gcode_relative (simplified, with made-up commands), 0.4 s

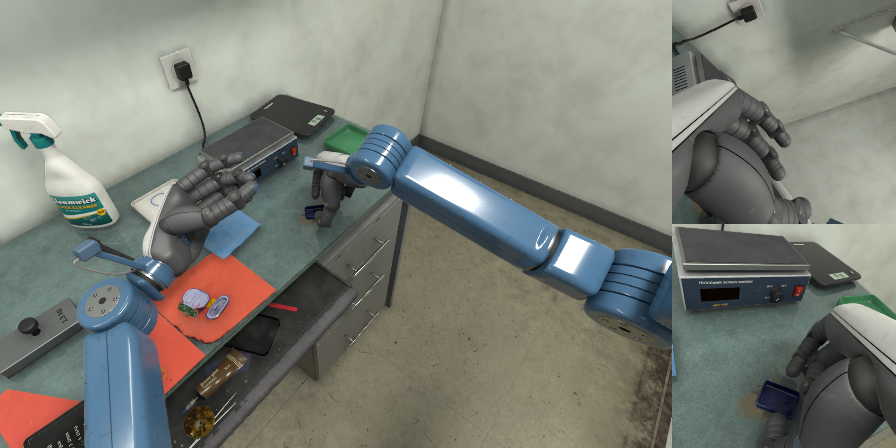R 826 -241 19, 18 29 -94, 86 -51 1, 30, tips 23 31 156, 23 102 158, 9 62 106, -14 57 94, -31 56 85. L 808 -77 206, -22 -93 29, -96 26 11, 50, tips 21 -27 176, 30 -117 178, 6 -79 178, -18 -91 172, -39 -94 156. Camera 321 107 611, 54 -43 -72, -63 -78 0

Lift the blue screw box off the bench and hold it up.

T1 G91 G1 X0.1 Y-0.6 Z-7.0 A0.0 B0.0 C0.0 S29.4
T2 G91 G1 X0.0 Y0.0 Z0.0 A0.0 B0.0 C0.0 S50.1
